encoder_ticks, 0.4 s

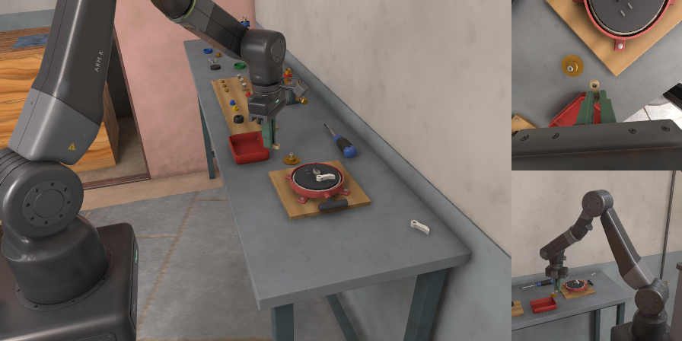R joints -38 43 84 0 54 -103, 506 266 74, 0 -1 -100, -62 -78 1, 9. Torso joints 470. Base. Camera 309 -584 542, 15 83 -53, 97 -22 -6
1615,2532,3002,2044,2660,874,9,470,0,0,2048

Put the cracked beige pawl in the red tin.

1519,2554,2979,2046,2661,1179,6,470,0,0,2048
